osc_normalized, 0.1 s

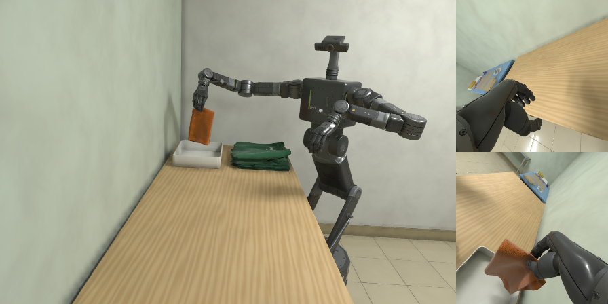R 533 -473 333, 12 0 -99, 66 75 8, 4, tips 15 42 123, 16 61 126, 4 60 126, -13 53 122, -27 54 109. L 398 246 252, 14 0 -99, -99 1 -14, 40, tips 14 -19 124, 21 -74 125, 4 -75 125, -13 -75 122, -28 -77 110. Base. Camera 1654 1150 678, -61 -74 -29, -78 62 5

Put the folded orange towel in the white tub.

[0.009, 0.007, -0.078, 0.000, 0.000, 0.000, 1.00, 0.000, 0.000, 0.000, 0.000, 0.000, 0.000, 0.000, 0.000, 0.000, 0.000, 0.000, 0.000, 0.000, 0.000, 0.000, 0.000, 0.000, 0.000, 0.000, 0.000, 0.000, 0.16, 0.000, 0.000, 0.000, 0.000, 0.000, 0.000, 0.000, 0.000, 0.000, 0.000, 0.000, 0.000, 0.000, 0.000, 0.000, 0.000, 0.000, 0.000]
